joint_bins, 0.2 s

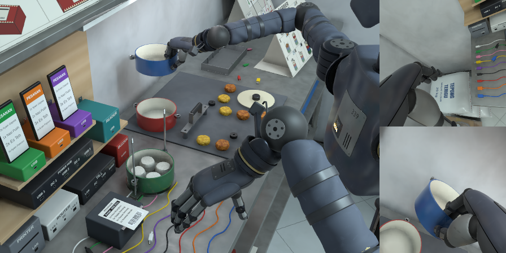R joints 89 95 -95 113 30 -57 77, 504 -576 254, 31 -24 -92, 73 -57 39, 0, tips 16 38 124, 21 53 125, 4 50 125, -13 54 121, -28 64 109. L joints 76 61 -43 124 71 -102 51, 475 270 375, 0 0 -100, -100 0 0, 96, tips 15 12 123, 21 -106 124, 4 -106 125, -13 -107 122, -28 -104 102. Torso joints 788. Base. Camera 574 861 973, -8 -82 -56, -100 8 2

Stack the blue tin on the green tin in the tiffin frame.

127 125 134 144 133 131 119 0 128 128 128 128 128 128 128 128 128 128 128 128 128 127 128 128 128 128 128 128 128 128 255 128 128 128 128 128 128 128 128 128 128 128 128 128 128 128 128 128 128 128
